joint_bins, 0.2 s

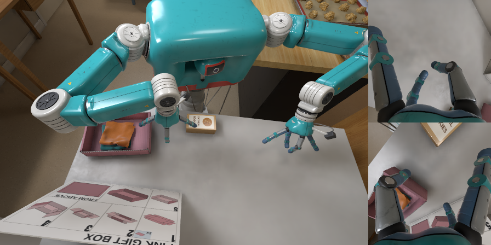R joints 76 59 -52 135 99 -100 103, 317 -190 905, -2 0 -100, 98 -19 -2, 95, tips 0 -54 123, 96 0 108, 0 54 123, -96 0 108. L joints 79 79 -75 131 63 -61 -120, 468 245 876, 52 -17 -84, 79 -28 54, 14, tips 0 14 123, 96 0 109, 0 -14 123, -96 0 108. Torso joints 336. Base. Camera 606 -216 1488, -45 13 -88, 19 98 5

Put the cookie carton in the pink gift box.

136 110 122 125 126 128 146 194 128 128 128 128 128 128 128 128 128 128 128 128 128 128 128 128 128 128 128 28 128 128 128 128 128 128 128 128 128 128 128 128 128 128 128 128
